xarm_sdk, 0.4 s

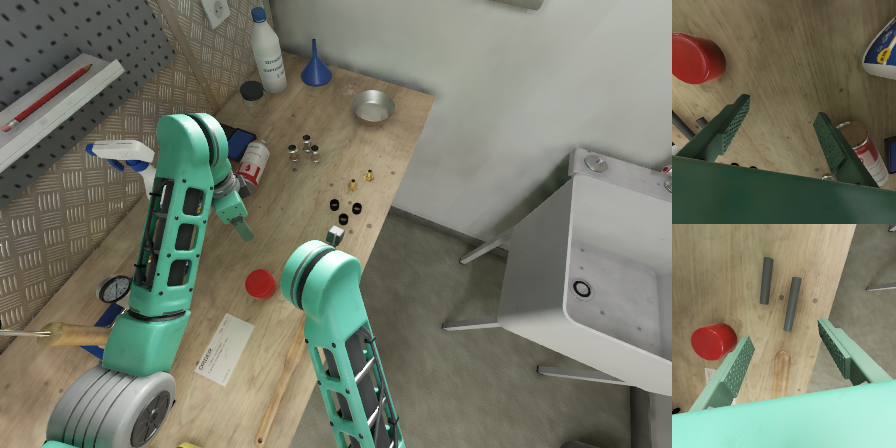R 350 109 984, 17 15 -97, 44 -90 -6, 86. L 391 345 985, -6 -1 -100, 58 81 -4, 86. Base. Camera 254 27 1531, 38 19 -91, 45 -89 0
right.set_servo_cartesian([350.4, 108.9, 984.1, -176.6, -12.4, 25.3])
right.set_gripper_position(703)
left.set_servo_cartesian([391.1, 344.6, 984.8, -177.8, -2.4, 144.5])
left.set_gripper_position(703)
base.move(0.0, 0.0, 0.0)

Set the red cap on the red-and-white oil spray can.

right.set_servo_cartesian([300.8, 197.2, 979.1, -177.7, -24.0, 49.1])
left.set_servo_cartesian([441.7, 356.5, 991.8, -175.1, -1.3, 112.6])
